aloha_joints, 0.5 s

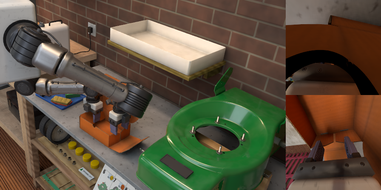R joints 60 35 -104 99 59 -65 -31, 426 -158 79, 0 0 -100, 97 25 0, 60. L joints 9 3 -39 93 8 -97 54, 379 29 43, 0 0 -100, 26 -96 1, 41. Torso joints 512. Base. Camera -203 -1199 960, 51 71 -49, 83 -55 8
[0.151, 0.048, -0.673, 1.617, 0.134, -1.699, 0.948, 0.44, 1.056, 0.615, -1.818, 1.720, 1.024, -1.136, -0.543, 0.63, 0.512, 0.000, 0.000, 0.000]

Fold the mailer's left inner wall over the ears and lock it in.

[0.146, 0.072, -0.686, 1.592, 0.146, -1.657, 0.953, 0.22, 1.047, 0.614, -1.821, 1.711, 1.017, -1.126, -0.541, 0.64, 0.511, 0.000, 0.000, 0.000]
